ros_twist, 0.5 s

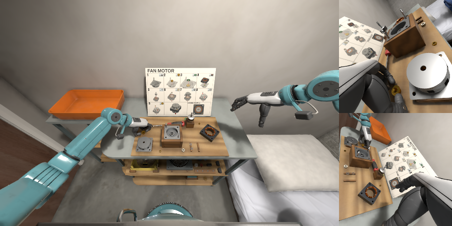R 457 -324 218, 0 0 -100, 76 65 0, 96, tips 15 -12 123, 21 106 124, 4 106 125. L 504 150 14, -1 0 -100, -50 86 0, 16, tips 17 -25 106, 17 -68 108, 6 -44 74. Base. Head 0 47. Camera 143 0 575, 68 0 -73, 0 -100 0

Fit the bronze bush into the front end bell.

right_twist: {linear: {x: 0.000, y: 0.000, z: 0.000}, angular: {x: 0.00, y: 0.00, z: 0.00}}
right_gripper: {position: 0.096}
right_thumb: {thumb_x: 0.000, thumb_y: 0.000, thumb_z: 0.000}
right_index: {index_x: 0.000, index_y: 0.000, index_z: 0.000}
right_middle: {middle_x: 0.000, middle_y: 0.000, middle_z: 0.000}
left_twist: {linear: {x: 0.000, y: 0.000, z: 0.000}, angular: {x: 0.00, y: 0.00, z: 0.00}}
left_gripper: {position: 0.007}
left_thumb: {thumb_x: 0.002, thumb_y: -0.011, thumb_z: 0.000}
left_index: {index_x: 0.002, index_y: 0.017, index_z: 0.000}
left_middle: {middle_x: 0.000, middle_y: 0.000, middle_z: 0.000}
cmd_vel: {linear: {x: 0.000, y: 0.000}, angular: {z: 0.000}}
head: {pan: 0.00, tilt: 0.00}
